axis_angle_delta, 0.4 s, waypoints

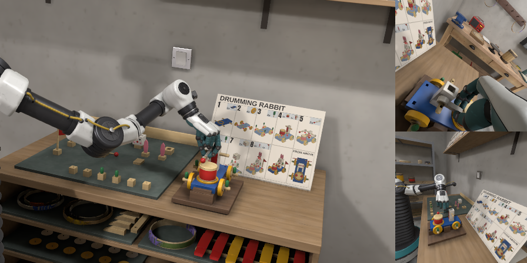R 408 -713 148, 0 -6 -100, -19 -98 6, 8, tips 15 35 124, 24 57 126, 6 58 125, -10 43 56, -22 42 51. Base. Camera -991 -846 690, 94 12 -32, 15 -98 9

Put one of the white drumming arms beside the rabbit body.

position: 0.0 0.1 0.0; gripper: 2.1; thumb: 0.0 -0.5 0.0; index: 0.0 0.7 0.0; middle: 0.0 0.6 0.0; ring: 0.0 -0.1 0.4; little: 0.1 -0.1 0.3
base: 0.0 0.0 0.0
